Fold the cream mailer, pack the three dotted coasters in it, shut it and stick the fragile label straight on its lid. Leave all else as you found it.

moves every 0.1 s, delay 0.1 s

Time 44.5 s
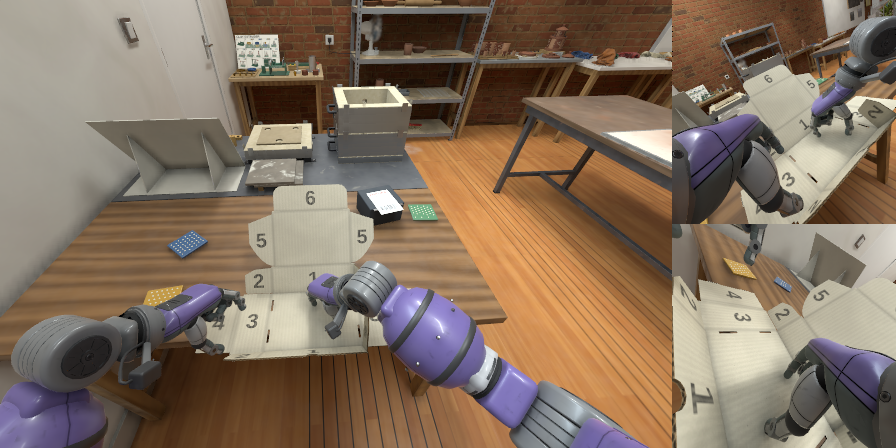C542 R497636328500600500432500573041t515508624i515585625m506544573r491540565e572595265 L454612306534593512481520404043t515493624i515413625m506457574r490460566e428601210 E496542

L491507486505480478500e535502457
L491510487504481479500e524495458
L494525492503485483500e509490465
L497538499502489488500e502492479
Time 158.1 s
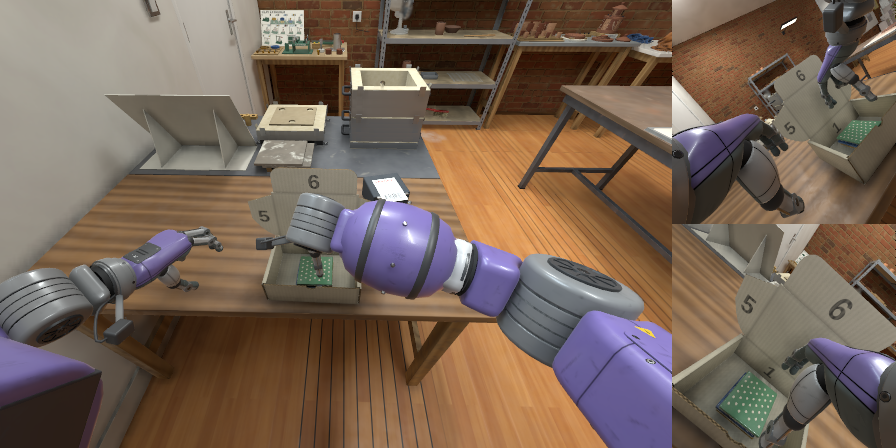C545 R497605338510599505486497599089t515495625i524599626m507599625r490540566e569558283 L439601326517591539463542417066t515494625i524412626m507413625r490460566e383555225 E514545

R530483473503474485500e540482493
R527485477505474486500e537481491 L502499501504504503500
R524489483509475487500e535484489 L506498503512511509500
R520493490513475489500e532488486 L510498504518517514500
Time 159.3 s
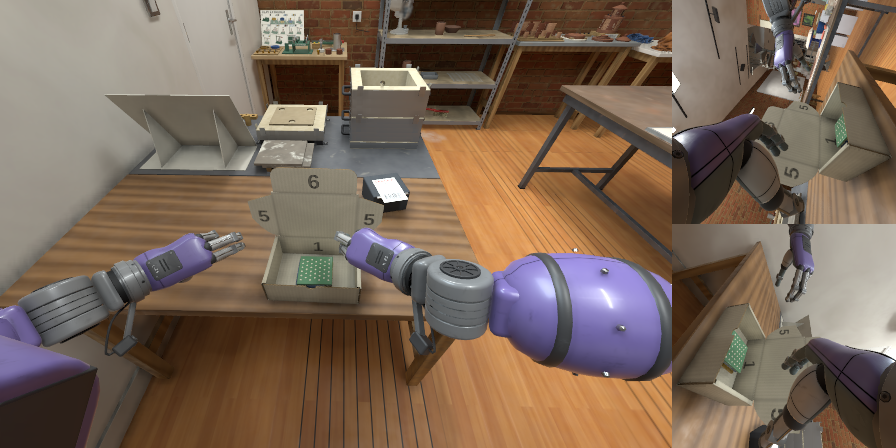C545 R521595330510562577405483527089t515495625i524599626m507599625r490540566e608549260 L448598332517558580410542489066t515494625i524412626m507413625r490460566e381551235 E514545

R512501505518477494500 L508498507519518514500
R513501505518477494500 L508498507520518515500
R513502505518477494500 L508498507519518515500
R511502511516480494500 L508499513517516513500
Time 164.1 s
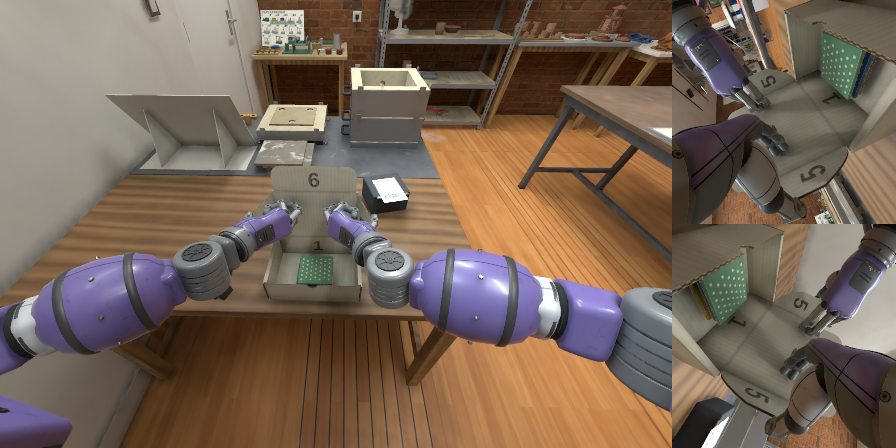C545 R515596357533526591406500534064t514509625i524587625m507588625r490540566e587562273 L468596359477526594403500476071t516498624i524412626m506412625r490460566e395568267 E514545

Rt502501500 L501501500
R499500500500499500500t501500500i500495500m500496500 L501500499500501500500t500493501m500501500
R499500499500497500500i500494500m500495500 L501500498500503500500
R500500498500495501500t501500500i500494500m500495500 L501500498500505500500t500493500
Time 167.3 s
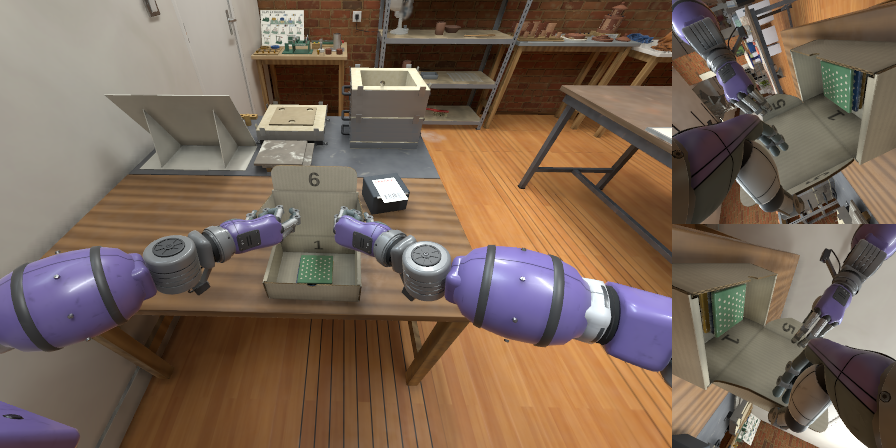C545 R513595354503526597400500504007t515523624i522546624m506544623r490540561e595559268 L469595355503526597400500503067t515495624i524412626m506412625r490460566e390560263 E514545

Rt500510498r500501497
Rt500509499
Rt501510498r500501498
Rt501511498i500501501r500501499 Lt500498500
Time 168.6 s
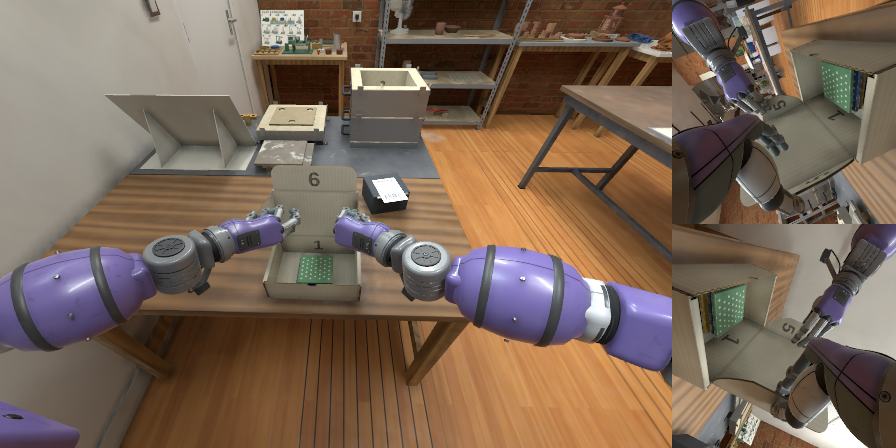C545 R513595354503526597400500504000t516528623i521541622m505542623r490543556e595559268 L469595355503526597400500503067t515494625i524412626m506412625r490460566e390560263 E514545

L500500500
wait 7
Lt500498499
hold
hold
Lt500498500
R500500500
hold
hold
hold
Lt500498501
hold
hold
Lt500498500
Rm500497498
hold
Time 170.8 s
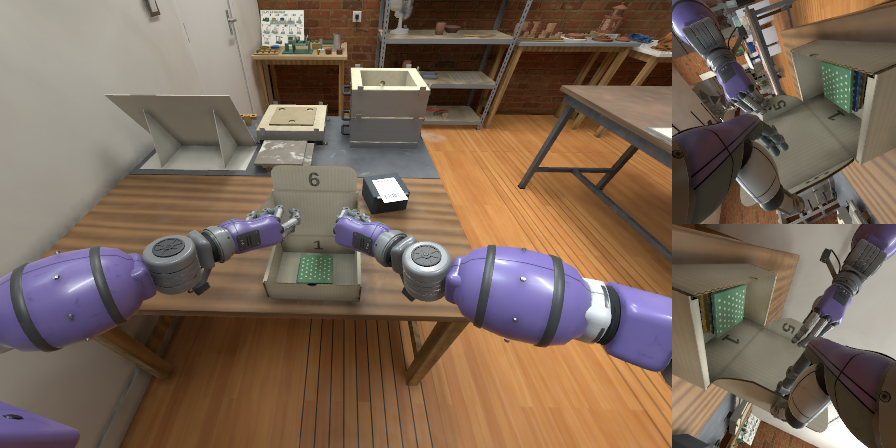C545 R513595354503526597400500504000t516528623i521541622m506542623r490543556e595559268 L469595355503526597400500503067t515494625i524412626m506412625r490460566e390560263 E514545

hold
hold
hold
hold
hold
hold
hold
Lt500499500
hold
hold
hold
hold
hold
Lt499498500
hold
hold
hold
Lt500498500
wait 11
Rt501509498i500499499
hold
hold
hold
hold
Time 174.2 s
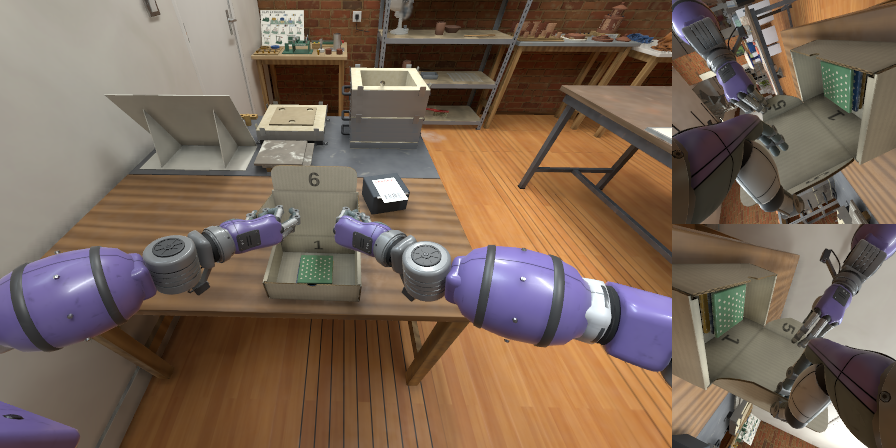C545 R513595354503526597400500504000t516527624i521541622m506542622r490543556e595559268 L469595355503526597400500503067t515494625i524412626m506412625r490460566e390560263 E514545

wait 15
Rt502510498i500501500m499497498
hold
hold
hold
hold
Lt501498501
hold
hold
Lt500497500
hold
hold
hold
hold
hold
Lt501493500
Lt502488500
hold
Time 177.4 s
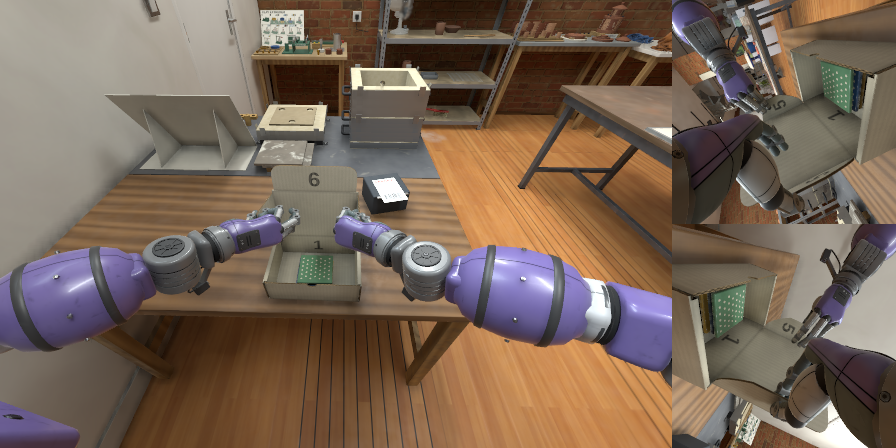C545 R513595354503526597400500504000t516527624i521541622m506542622r490543556e595559268 L469595355503526597400500503063t516490625i524412626m506412625r490460566e390560263 E514545

hold
hold
hold
hold
hold
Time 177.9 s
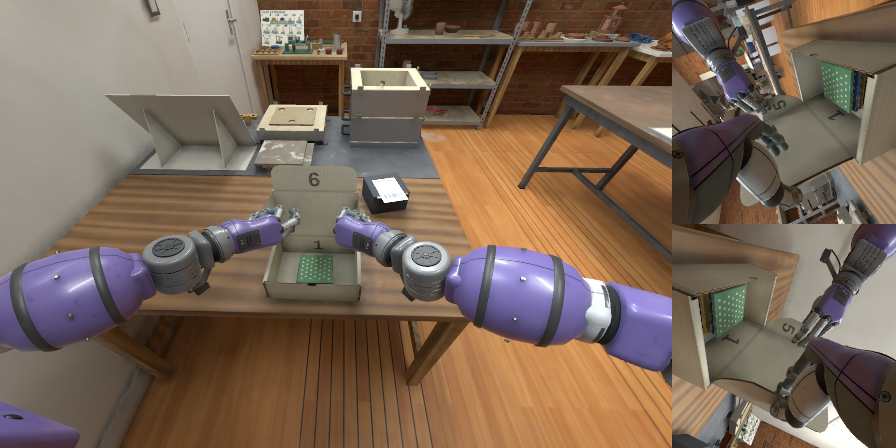C545 R513595354503526597400500504000t516527624i521541622m506542622r490543556e595559268 L469595355503526597400500503058t517485625i524412626m506412625r490460566e390560263 E514545

hold
L504500500t498502499i500504499m500505500
L508500500
L509500500i500505500m500505500
L508500500t499500500i500506500m500505500
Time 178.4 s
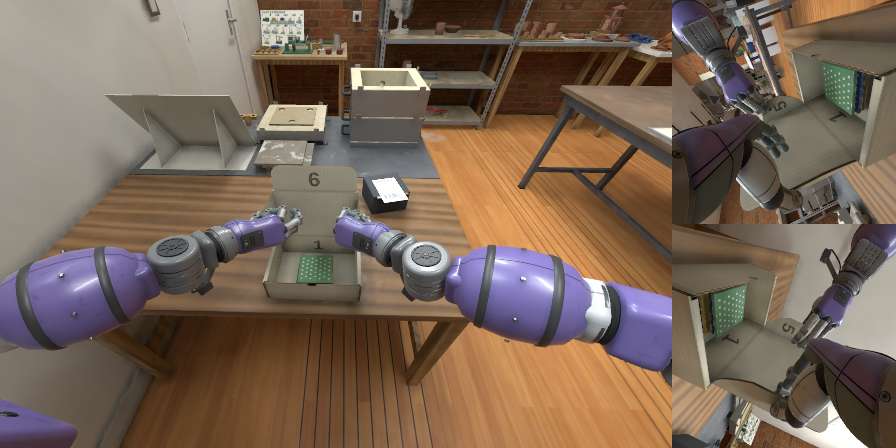C545 R513595354503526597400500504000t516527624i521541622m506542622r490543556e595559268 L472595355503526597400500503058t515489624i524417625m506417625r490460566e391561265 E514545

Rt501510498i501502501 Lt500499500m500505500
Lt500499500i500505500m500505500
L498499500t500499500i500505500m500505500
Ri500499500 Li500505500m500505500
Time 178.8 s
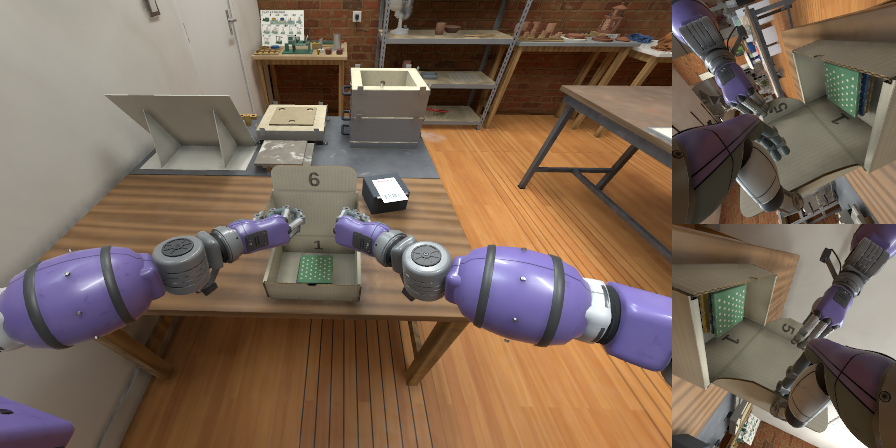C545 R513595354503526597400500504000t516528624i522542623m506542623r490543556e595559268 L472595355503526597400500503053t515491624i524423625m506423625r490460566e391561265 E514545

L498500500i500505500m500505500
L498501500i500504500m500505500
L497500500i500504500m500505500
L497500500i500504500m500505500
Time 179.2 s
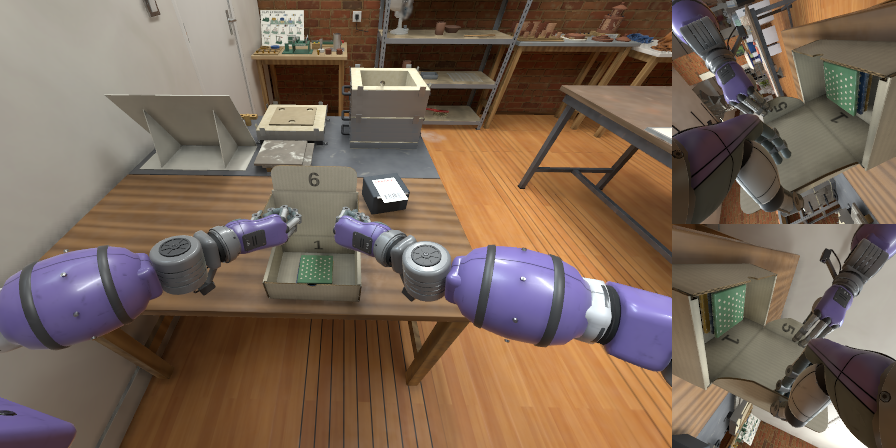C545 R513595354503526597400500504000t516528624i522543623m506542623r490543556e595559268 L471595355503526597400500503047t515491624i524429625m506430625r490460566e390561264 E514545

L498500500i500504500m500505500
L498500500i500504500m500505500
L498500500i500504500m500505500
L497500500i500504500m500505500
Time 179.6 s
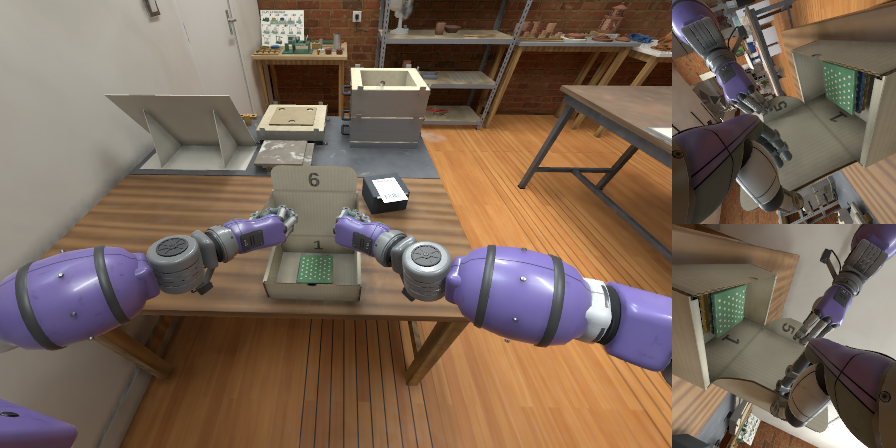C545 R513595354503526597400500504000t516528624i522543623m506542623r490543556e595559268 L471595355503526597400500504041t515491624i524434625m506436625r490460566e390561264 E514545

L497500500i500504500m500505500
L498501500i500504500m500505500
Li500504500m500505500
L499500500i500504500m500505500
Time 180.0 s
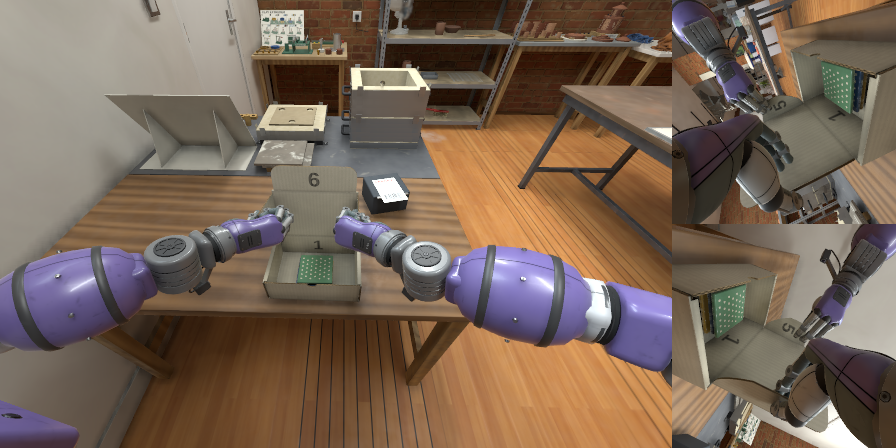C545 R513595354503526597400500504000t516528624i522543623m506542623r490543556e595559268 L470595355503526597400500504035t515491624i524439625m506442625r490460566e390561263 E514545

Li500505500m500505500
L500500500i500505500m500505500
Li500505500m500504500
Ri499498499 Li500505500m500503500
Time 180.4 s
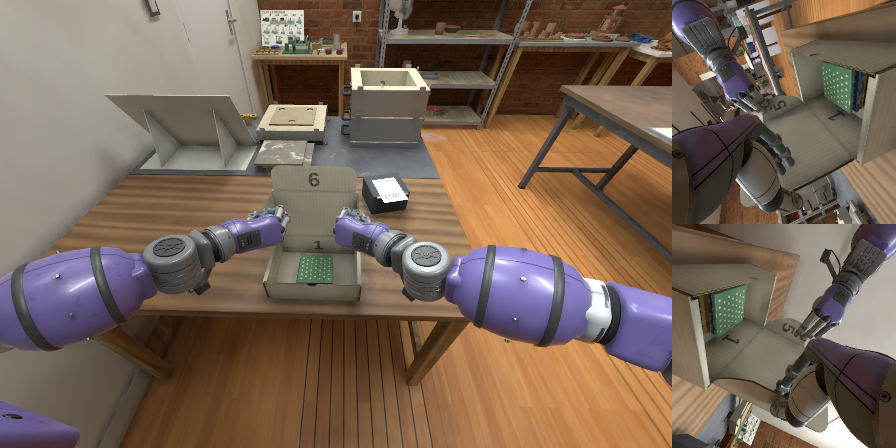C545 R513595354503526597400500504000t516528624i522543623m506542623r490543556e595559268 L469595355503526597400500504030t515491624i524445625m506448626r490460566e390560263 E514545

Li500505500
Lt500490500i499501499m500502499r500500499
Lt501485499i499501498m500503497r500500497
Lt501482498i498502498m500505497
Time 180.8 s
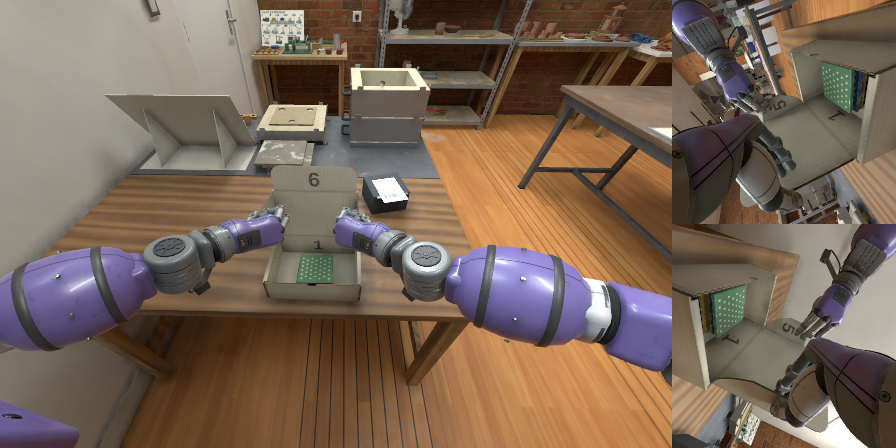C545 R513595354503526597400500504000t516528624i522542623m506542623r490543556e595559268 L469595355503526597400500503020t515485624i523449624m506451624r490460565e390560263 E514545

Lr500500497
Lt500488498i499505499m499505499r500500497
Lt500490499i500505500m499505500r500500497
Li500505500r500500497
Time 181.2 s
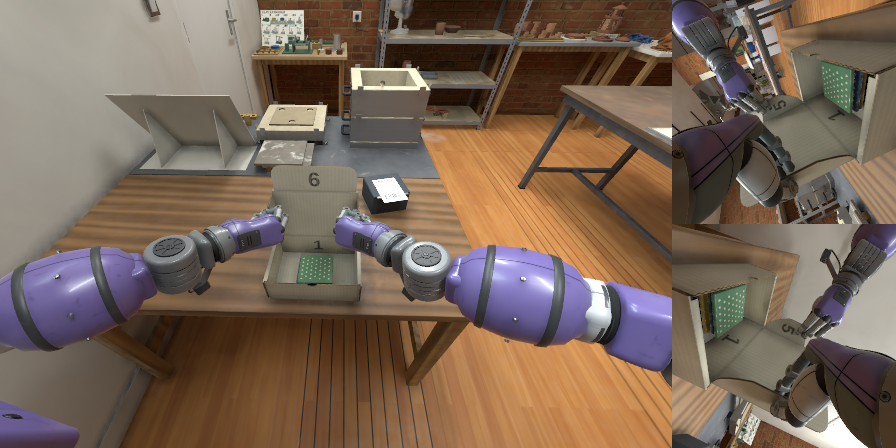C545 R513595354503526597400500504000t516528624i522542623m506542623r490543556e595559268 L469595355503526597400500503003t515473623i522453623m505457623r490460561e390560263 E514545

Lt501492499i500505500r500499497
Lt501491498i499505498
Lt501490498m500503498r500499497
Lt501489498r500499498
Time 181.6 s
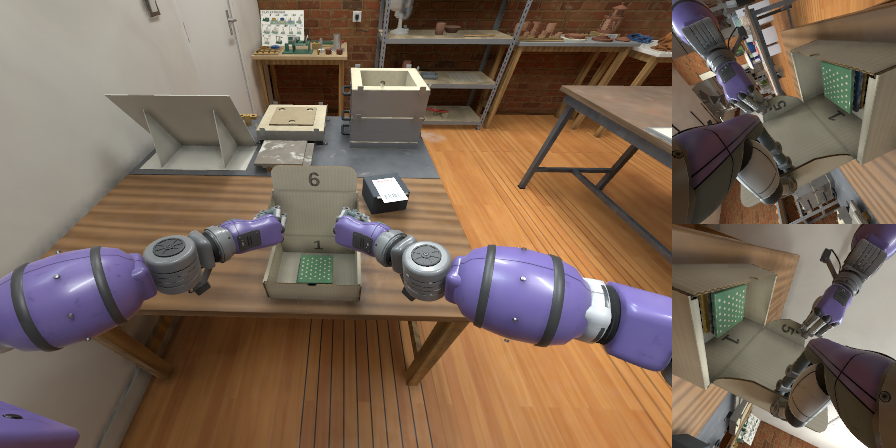C545 R513595354503526597400500504000t516528624i522542623m506542623r490543556e595559268 L469595355503526597400500503000t515472623i522458622m505457623r490459558e390560263 E514545

Li500499500r500499498
Lr500499499
Lr500499499
R498503496 L501502496
R495507487 L503507487
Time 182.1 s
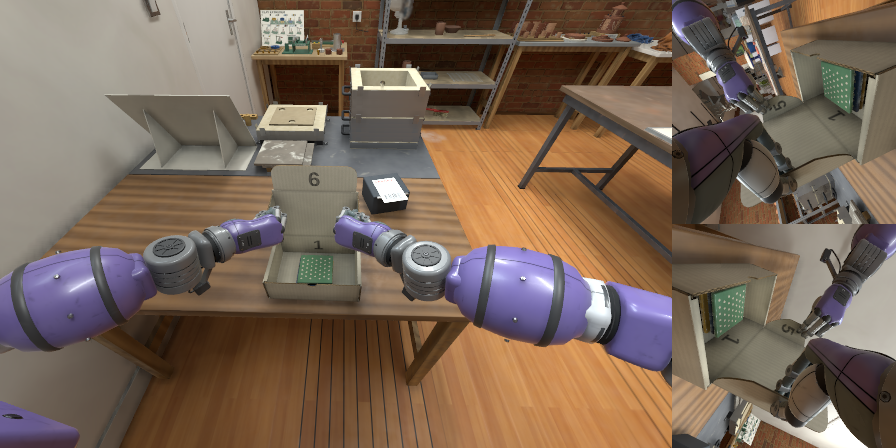C545 R513595353503526597400500504000t516528624i522542623m506542623r490543556e595559268 L469595355503526597400500503000t515472624i522458622m505457623r490457556e390561263 E514545

R494512480 L504512480
R496516478e502511491 L502516478
R498518479t503510497i499497499m499498499 L500518480
R499520481 L500521482
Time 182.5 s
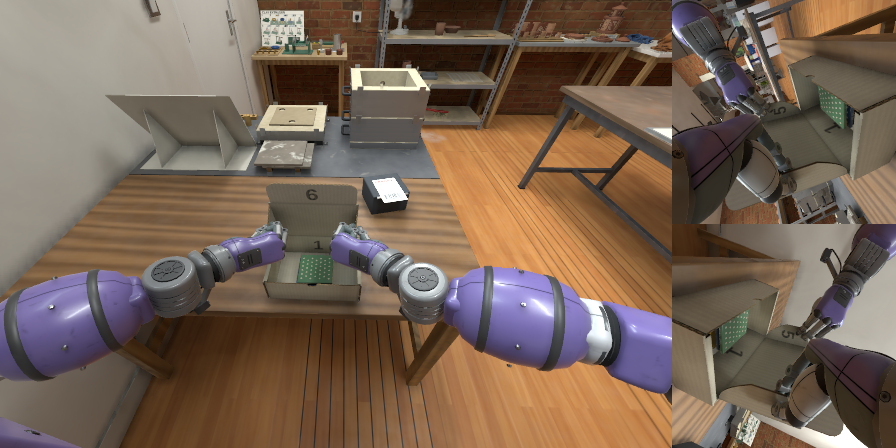C545 R511601345503525597400500504000t514528624i522543623m506542622r490543556e596564264 L470601346503526597400500503000t514472624i522458622m505458623r490457556e390565256 E514545

R499523483 L500522484
R500525485 L500524486
R500525488 L500525488
R500527490 L499526489
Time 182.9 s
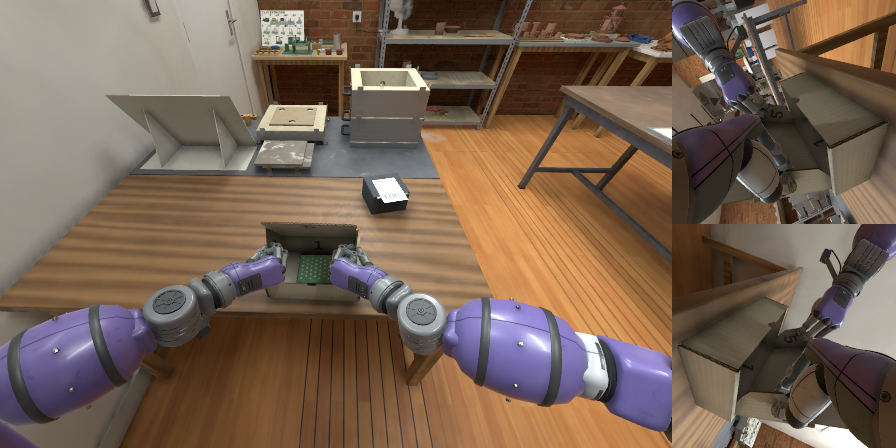C545 R511610338503526597400500504000t515528623i522542623m505542622r490543556e596572258 L470610339503526597400500503000t514472624i522458623m505458623r490457556e393574246 E514545

R499522493 L499521493
R499513496 L500513496t502488497i501499501
Rt504509498i498496498m500497499
hold
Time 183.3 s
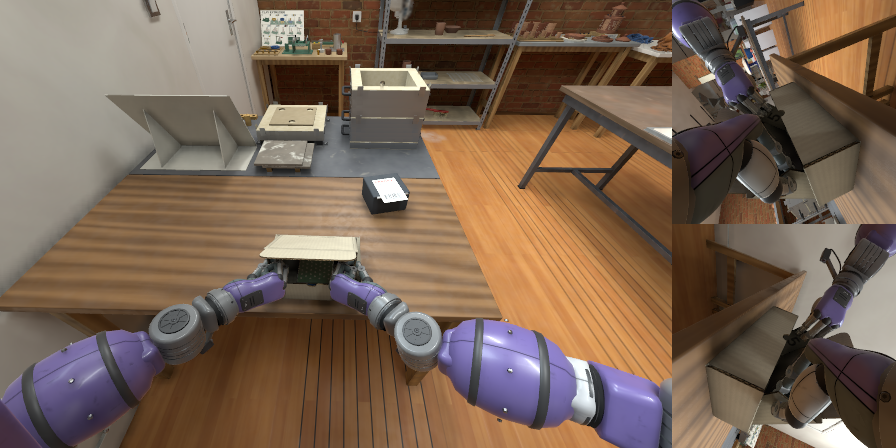C545 R511616336503526597400500504000t515528623i522542623m505541622r490543556e595576255 L470616337503526597400500503000t515471624i523456624m505458623r490457556e396579240 E514545

hold
Rt502506499i500498499m501499499 Li499502499
Rt500501500i500501501m500500499
R500500499t500499500i501502501m500501500
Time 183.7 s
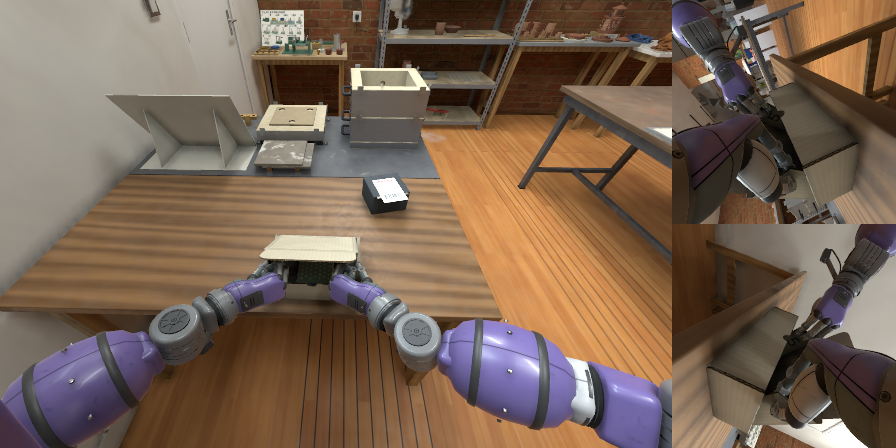C545 R511616336503526597400500504000t515527624i521542623m505541622r490543556e595576255 L470616337503526597400500503000t515471624i523456623m505457623r490457556e396579240 E514545

R500500496m499502500e502497502
R501498481t500499500i501502501m500503501
R504494465499501500500t500499500i500503501m500504501
R511490458497504501500t500494500i501512502m499514502r500499503
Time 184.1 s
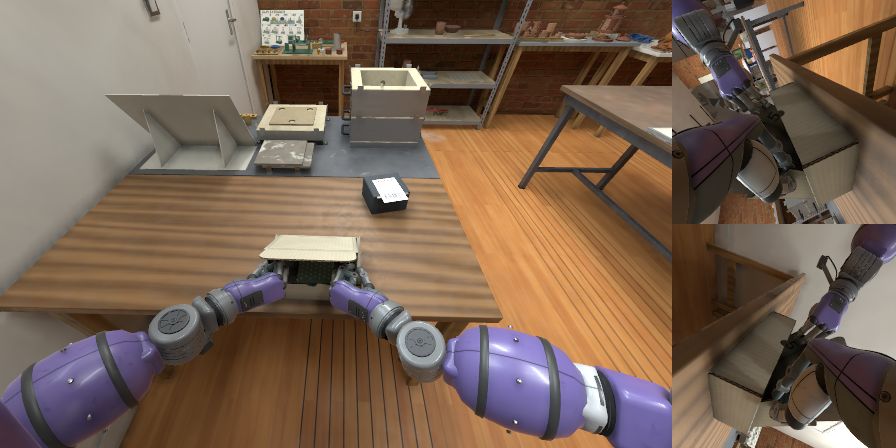C545 R512615327504527596400500504005t515524624i522545624m504544623r490543556e598575252 L470616337503526597400500503000t515471624i523456623m505457623r490457556e396579240 E514545

R518486462493508503500t500489500i501522502m500524502r500499505
R519480478487514505500t500485500i502525501m501527502r500499505
R518476493482520507500t500483500i501527500m502524501r500499505e506484509 Lt503489497
R517475500480522508500t500483500i500524500m502522501r500499505e501484518
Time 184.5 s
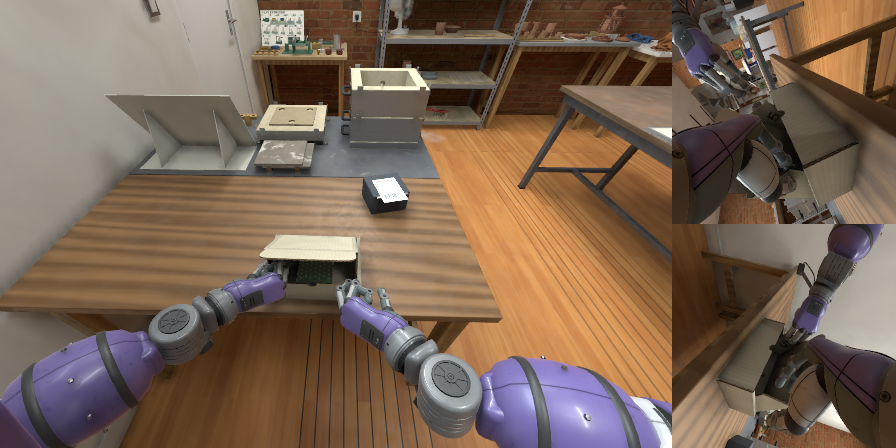C545 R520607317519544588403495524048t515509624i524571626m505573625r490542561e604570249 L470616337503526597400500503000t515471624i523456623m505457623r490457556e396579240 E514545

R516475501479522508500t500484500i500521500m501519500r500498504e498485519
R516475501479521508500t500491500r500499503e496486519
R515472503480522509500t500498500e495484520
R509468508481521512500t500503500
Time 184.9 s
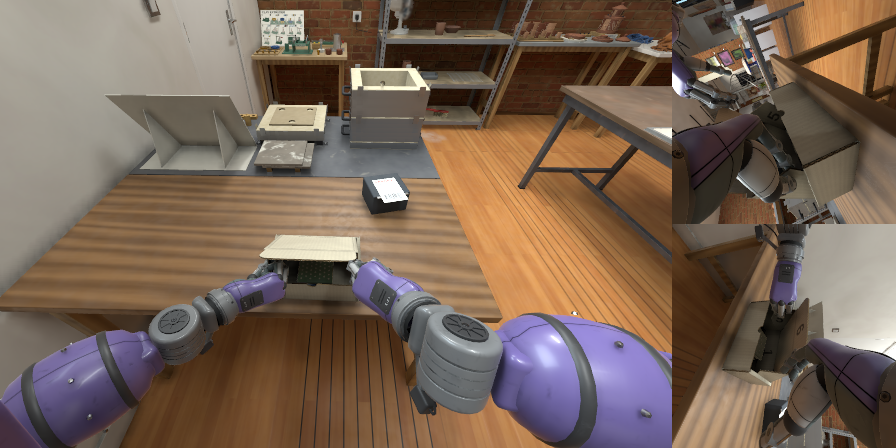C545 R528597316536571560417496555082t515495624i524592626m506591625r490540566e603563257 L470616337503526597400500503000t515470624i523456624m505457623r490457556e396579240 E514545

R502460514484520515500t500504500
R493453519488519519500t500504500
R483450523492518521500t500504500
R472460525497516521500e472492528
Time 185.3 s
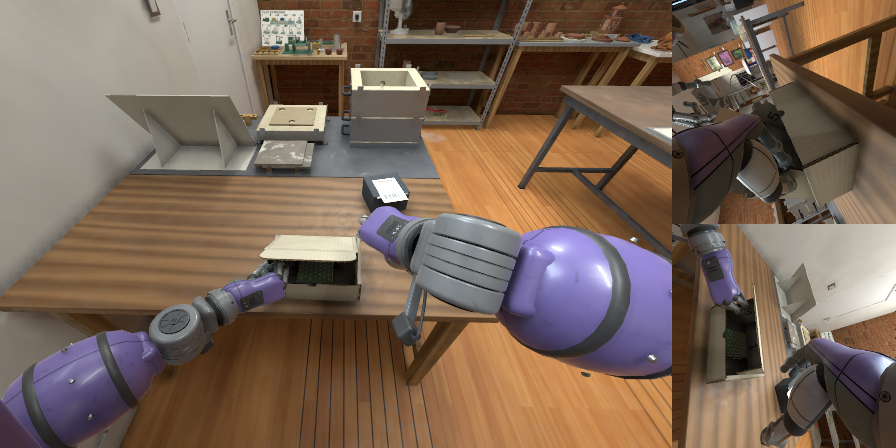C545 R524578323527590535438488578077t515500624i524592626m506592625r490540566e596557268 L470616337503526597400500503000t515470624i523456624m505457623r490457556e396579240 E514545

R463475526500514519500
R456489525503513516500
R452499523505512514500
R451504522505512512500
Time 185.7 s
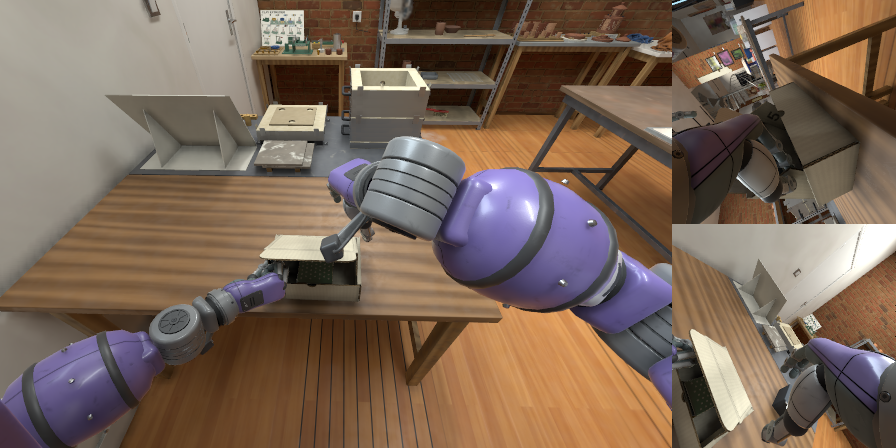C545 R506572333511594533460473588075t515502624i524592626m506592625r490540566e579560278 L470616337503526597400500503000t515470624i523456624m505457623r490457556e396579240 E514545

R451505522505512512500e453510512
R450505522506511512500e453508509
R451506521506511512500e456502508
R458511518505509511500e465494508
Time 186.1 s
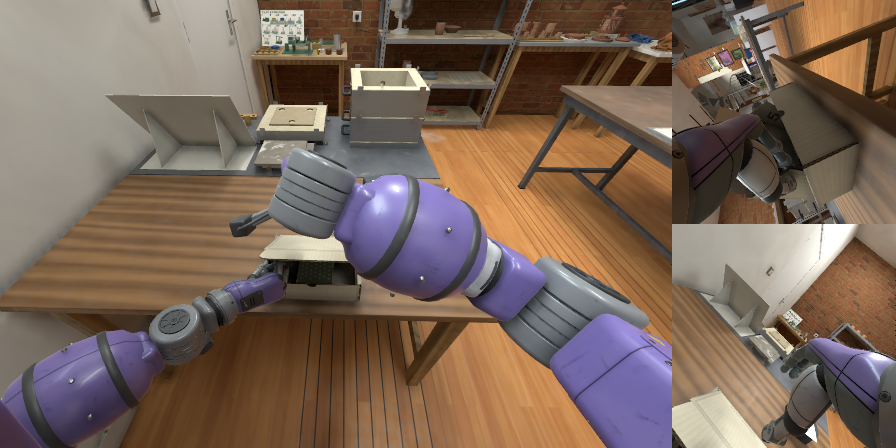C545 R484574343500592538482463591075t515502624i524592626m506592625r490540566e558562283 L470616337503526597400500503000t515470624i523456624m505457623r490457556e396579240 E514545

R468514514504507508500e476490507
R482510508503504505500e486493504
R494504503
hold
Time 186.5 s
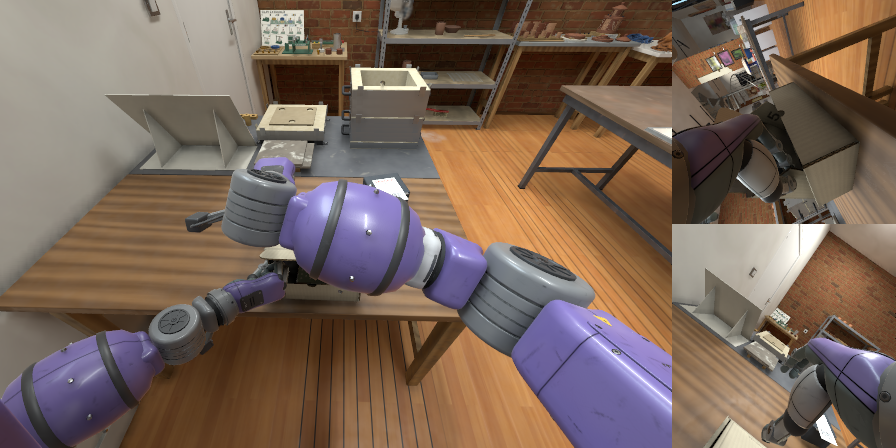C545 R475577347496591542492458590075t515502624i524592626m506592625r490540566e551559285 L470616337503526597400500503000t515470624i523456624m505457623r490457556e396579240 E514545

hold
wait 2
Lt502495499i500501500m500502499
L500500500t500501500i500501500m500501500
L500500499i500499500m500499500
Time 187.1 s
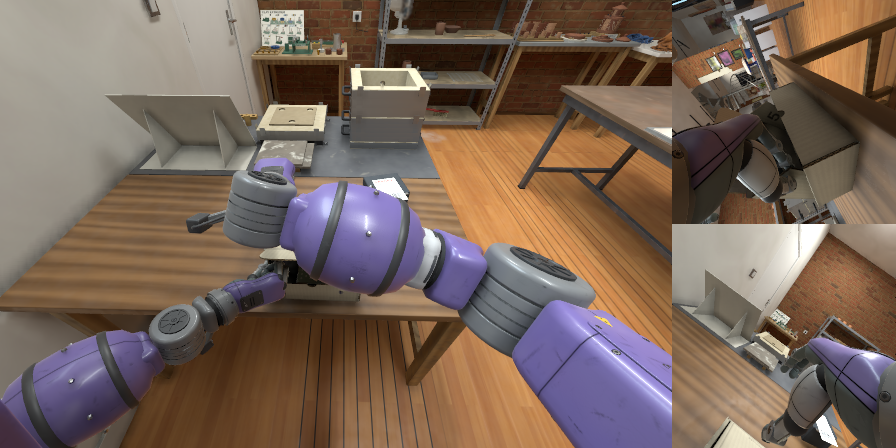C545 R475577347496591542491458590075t515502624i524592626m506592625r490540566e551559285 L470616337503526597400500503000t515471624i523455624m506457623r490457556e396579240 E514545

L500500496t500501500i501496501m500498500
L498498481t500501500i501495501m500497500
L493495465t501501499i502491502m500496500
L482494461t500507500i502483501m500486501r500502504
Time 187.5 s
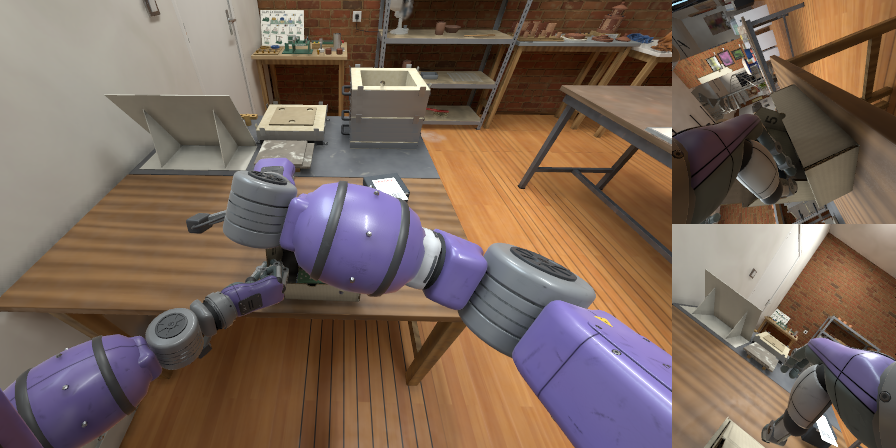C545 R475577347496591542491458590075t515502624i524592626m506592625r490540566e551559285 L469615331504526596400500504003t515474624i522456623m505455623r490457556e395578231 E514545

L470495470t500512500i503478502m500479501r500501505
L456498492499500499500t500515501i501476501m500476502r500501505e513502456
L451501513497499496500t500517501i500480501m501475502r500501506e510505482
Rt499499500 L465502519489497487500t500518501i499478500m501477501r500501505
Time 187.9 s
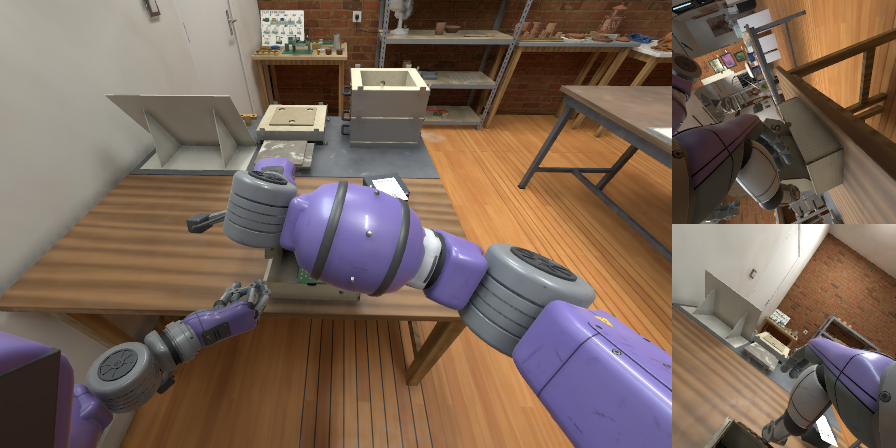C545 R475577347496591542491458590075t515502624i524592626m506592625r490540566e551559285 L454613323504528596400501504041t515487624i525431626m506431625r490458561e398577215 E514545

L484499518481495477500t500518500i499478499m501479500r500501504
L495499515477494474500t500517498i500479499m500481500
L498500513477495474500i500485500m500482500
L498499514477495473500i500490500m500486500
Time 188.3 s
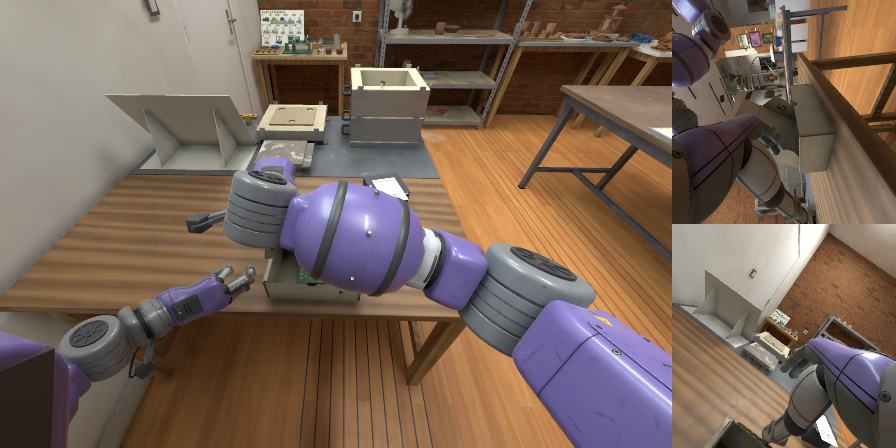C545 R475577347496591542491458590075t515502624i524592626m506592625r490540566e551559285 L448614329511551585406533492090t515509624i524404626m506404626r490460566e393573224 E514545

L497500514477494473500i500493498
L497501514477494473500
Rt501500500 L497501514477495473500
L496501514477495473500
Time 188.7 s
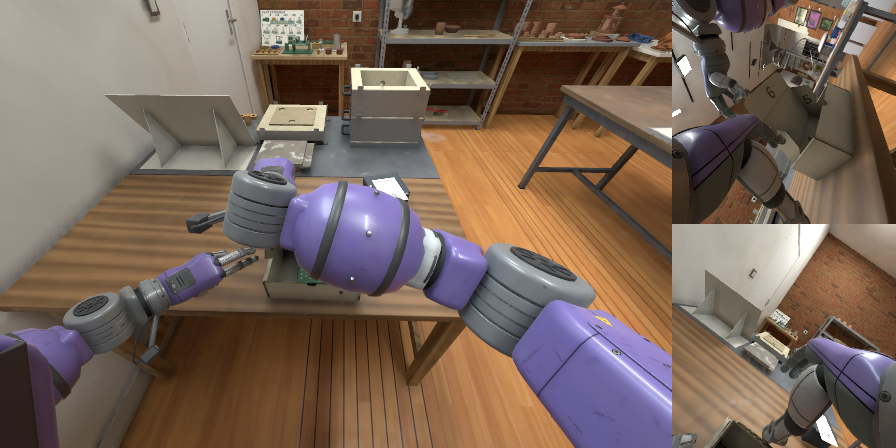C545 R475577347496591542491458590075t515502624i524592626m506592625r490540566e551559285 L447615335530569566427561469096t515512623i524399626m507393626r490460566e390571234 E514545

L496502514477495474500
L496503514477495474500
L496503514477495474500
L497503513477494473500
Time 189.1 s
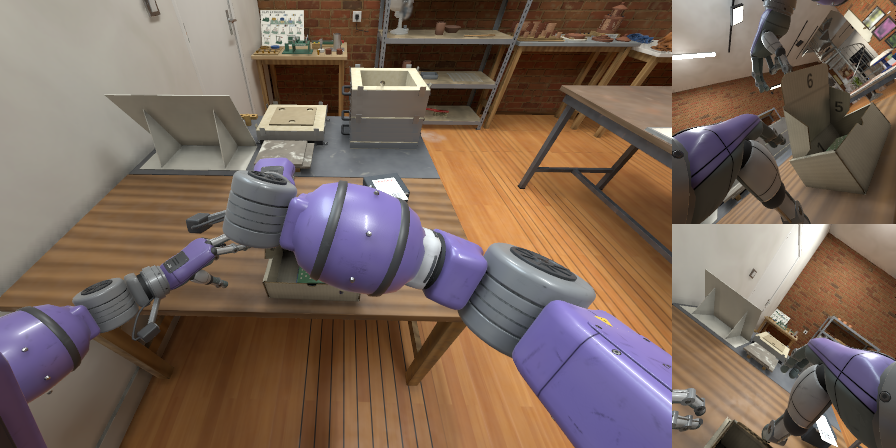C545 R475577347496591542491458590075t515502624i524592626m506592625r490540566e551559285 L447616340555572543457568441096t515512623i524399626m507393626r490460566e390570243 E514545

L497503513477494473500
L497504513477495474500e507506516
L496505514477495473500e508507517
L497506512477495474500e508506516
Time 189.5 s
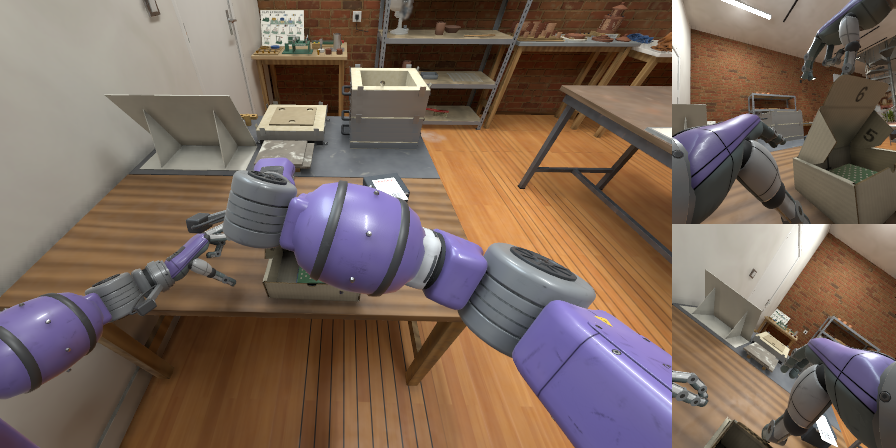C545 R475577347496591542491458590075t515502624i524592626m506592625r490540566e551560285 L446617345578556526489554417096t515512623i524399626m507393626r490460566e392572251 E514545

L497505512477495474500
L498505512477494474500
L498506512477494473500
L499506512477495473500
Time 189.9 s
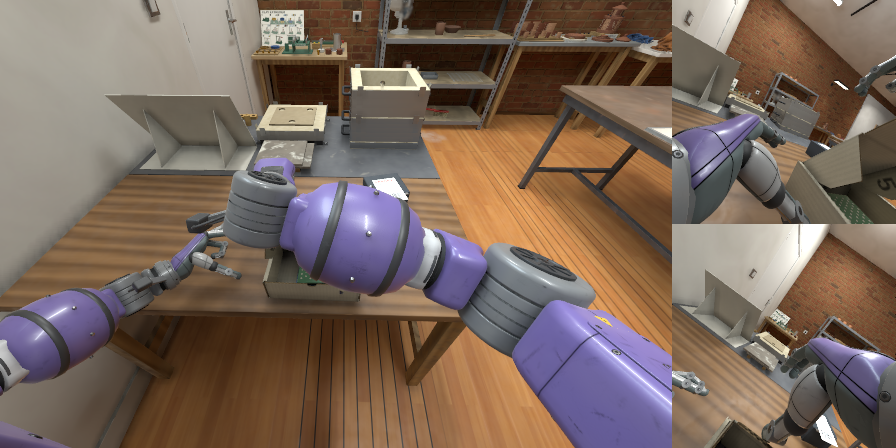C545 R475577347496591542491458590075t515502624i524592626m506592625r490540566e551559285 L446619350594529518512522403096t515512623i524399626m507393626r490460566e396575257 E514545

L502506511478495475500
L517506507484496483500
L532506503491498491500
L535503500
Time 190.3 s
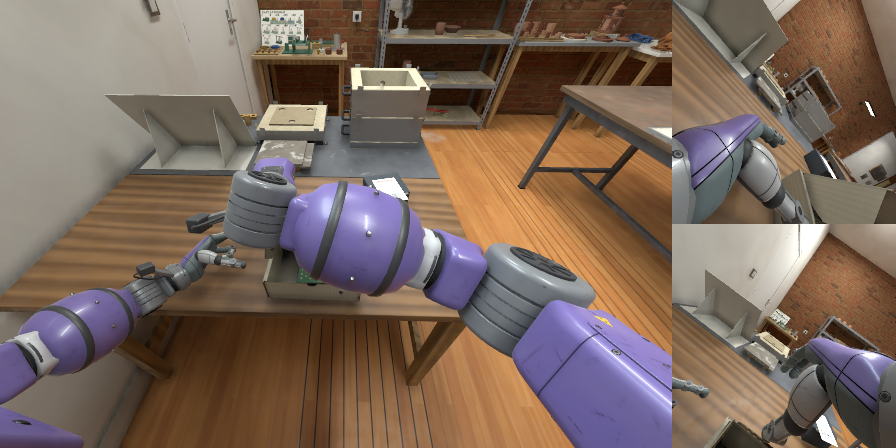C545 R475577347496591542491458590075t515502624i524592626m506592625r490540566e552559285 L450620354598503519519489402096t515512623i524399626m507393626r490460566e401578261 E514545

L531501499
L525501499500500500500
L523500499
L520498498
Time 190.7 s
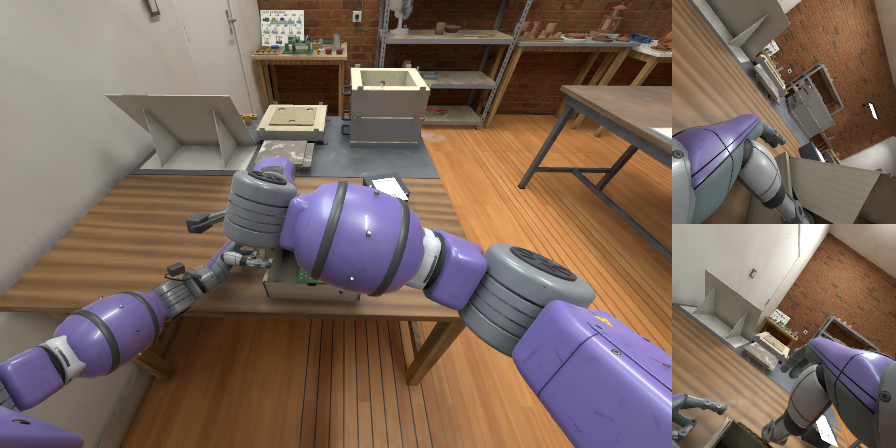C545 R475577347496591542491458590075t515502624i524592626m506592625r490540566e551559285 L463621354598502519519487403096t515512623i524399626m507393626r490460566e404582260 E514545

L516498498
L509499499
hold
hold
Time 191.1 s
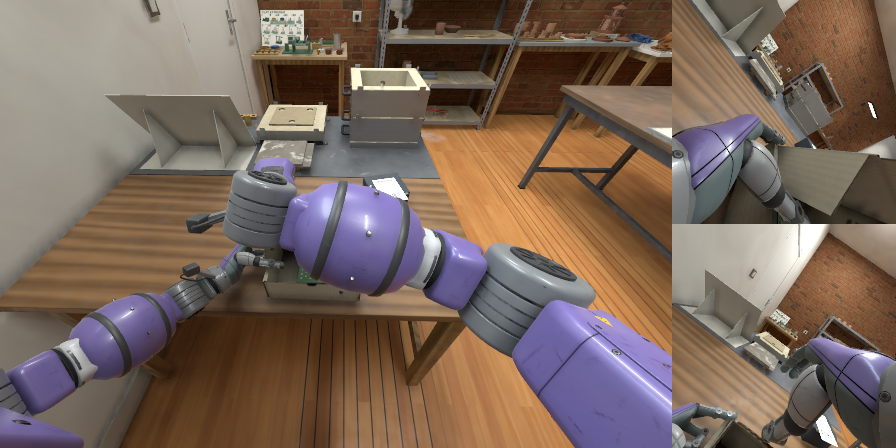C545 R475577347496591542491458590075t515502624i524592626m506592625r490540566e551559285 L469620353598502519519488403096t515512623i524399626m507393626r490460566e405583260 E514545

hold
hold
L500500499
Rt499499500
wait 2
R499506492e503498501
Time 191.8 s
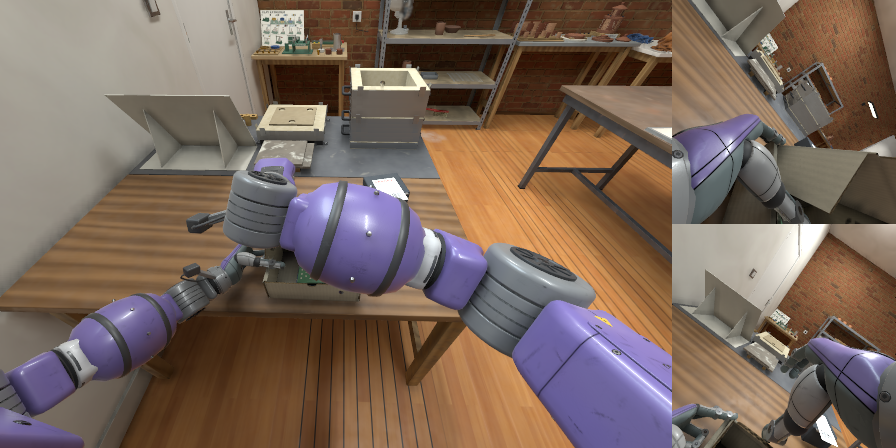C545 R475577347496591542491458590075t515502624i524592626m506592625r490540566e551559285 L469620353598502519519488403096t515512623i524399626m507393626r490460566e405583259 E514545

R499512485e506496501
R499516483e506496501
R499519485t501498500e505497501 Lt501500500
R500522489499500499500e503502499
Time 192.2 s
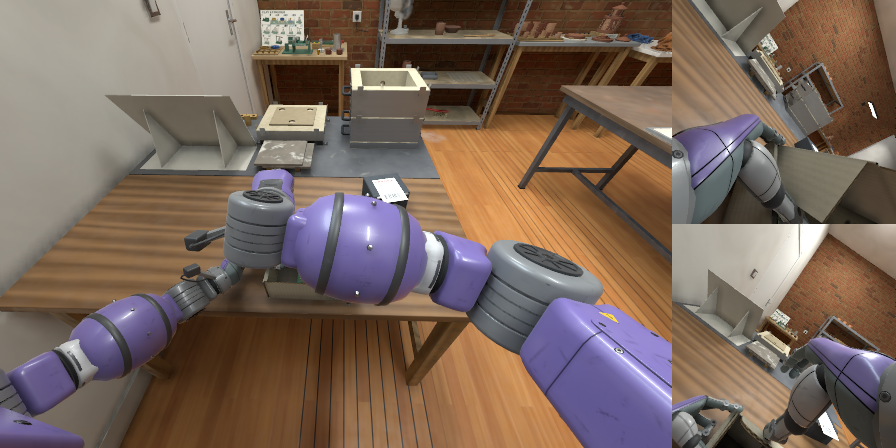C545 R474582341495590542491457590072t514505625i524592626m506592625r490540566e554558285 L469621353598502519519488403096t511513622i524399626m507393626r490460566e405583259 E514545

R500524494498500499500t501495499e501508497 Lt506499501i499495498
R500527498497500500500t501493499e499510496 Lt508498502i499494498
R500527502496500500500t501491499 Lt510497502i499493498
R500525506495500499500t501491499 Lt511497502i500493498m500501500
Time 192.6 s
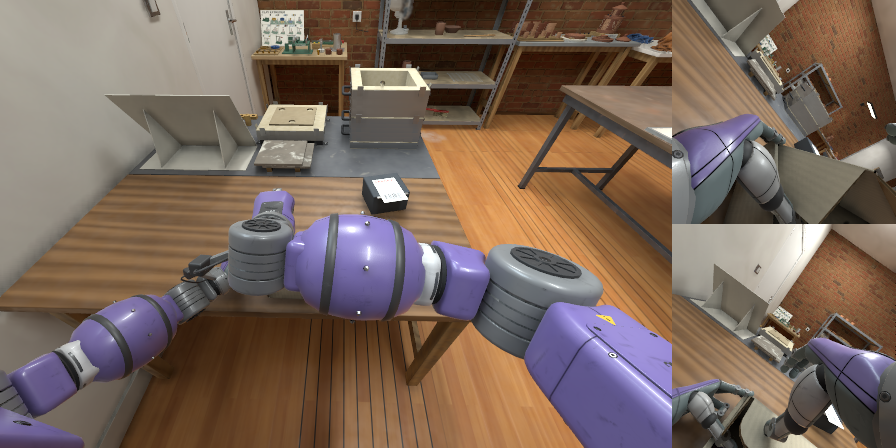C545 R474591339496592539491460591071t515506624i524592626m506592625r490540566e554561284 L469621353598501519519489403096t509514622i524396625m507393626r490460566e405583259 E514545

R500524510495500499500t501491499 Lt511497502i500498500
R501522514495500500500t501494499 Lt510497502i500501501
R502519516496500500500t500497500 Lt508497501i500502501m500503500
R501512511t500499501 L500500500m500504500
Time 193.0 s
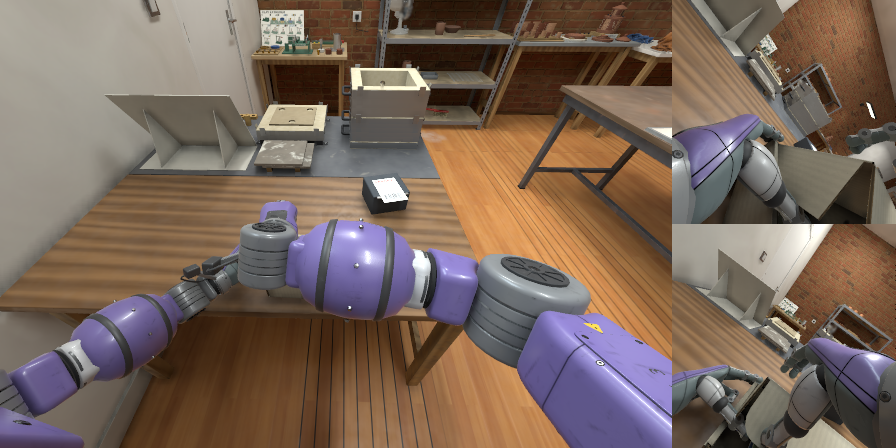C545 R475600343497595532491468594080t516497623i524592626m506592625r490540566e552563283 L469620353598501519519488403096t516513623i523392624m506391625r490460566e405583259 E514545

Rt499501501
R500501501500500500500t499504501 Lt502497501m500505500
Rt500506501 Lt502497501
Rt500506501 Lm500506501
